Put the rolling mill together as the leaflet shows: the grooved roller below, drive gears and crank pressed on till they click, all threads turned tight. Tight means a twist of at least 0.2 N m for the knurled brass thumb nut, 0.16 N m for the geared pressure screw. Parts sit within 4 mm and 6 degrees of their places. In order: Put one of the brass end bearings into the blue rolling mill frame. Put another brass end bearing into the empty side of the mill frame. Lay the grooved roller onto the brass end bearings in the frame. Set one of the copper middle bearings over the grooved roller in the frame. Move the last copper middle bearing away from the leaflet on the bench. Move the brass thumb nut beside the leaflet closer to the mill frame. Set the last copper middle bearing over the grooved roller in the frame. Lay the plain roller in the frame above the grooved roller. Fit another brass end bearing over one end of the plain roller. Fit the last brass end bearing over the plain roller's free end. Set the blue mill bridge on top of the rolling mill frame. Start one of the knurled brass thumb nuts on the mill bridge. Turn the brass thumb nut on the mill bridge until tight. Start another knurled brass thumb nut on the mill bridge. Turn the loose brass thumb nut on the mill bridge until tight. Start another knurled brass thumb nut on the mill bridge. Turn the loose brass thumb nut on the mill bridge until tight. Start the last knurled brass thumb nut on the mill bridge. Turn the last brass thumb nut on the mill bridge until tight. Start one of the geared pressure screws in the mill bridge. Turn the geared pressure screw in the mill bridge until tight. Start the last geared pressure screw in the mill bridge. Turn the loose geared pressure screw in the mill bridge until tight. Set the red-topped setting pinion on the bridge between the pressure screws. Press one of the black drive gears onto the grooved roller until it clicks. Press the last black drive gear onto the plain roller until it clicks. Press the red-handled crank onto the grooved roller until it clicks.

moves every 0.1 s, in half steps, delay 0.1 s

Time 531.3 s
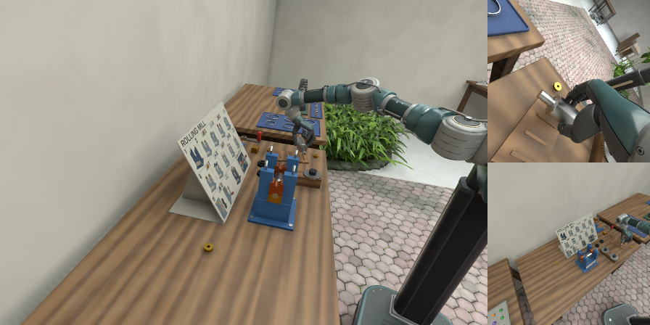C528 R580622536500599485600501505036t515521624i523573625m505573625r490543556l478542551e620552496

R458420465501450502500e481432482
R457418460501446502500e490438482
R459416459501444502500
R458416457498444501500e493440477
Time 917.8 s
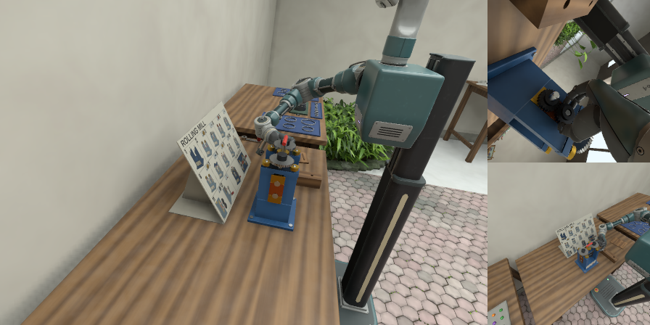C528 R545603456478500402596517479033t515522624i524571625m506571625r490543556l478542551e579569567

R497500481
R497500479
R496498474
R495498470
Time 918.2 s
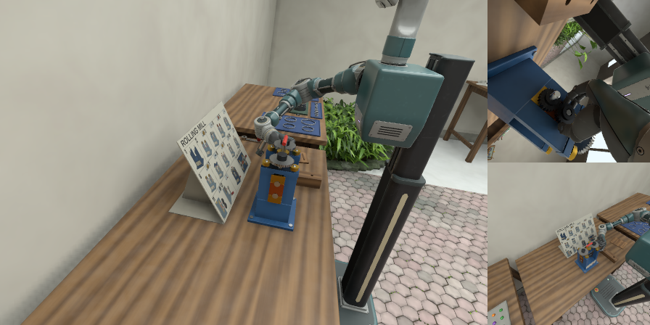C528 R545603456478500402596516479033t515522624i524571625m506571625r490543556l478542551e578570566

hold
hold
R497498484
R500498494
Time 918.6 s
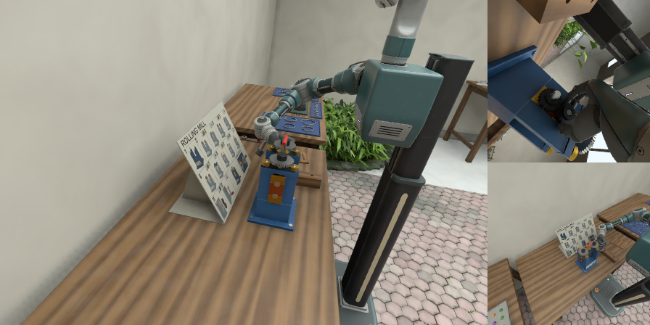C528 R545603455479500402596516479033t514522624i524571625m506570624r490543556l478542551e578570565

R501498502
R502498506
R502500506
R503500503
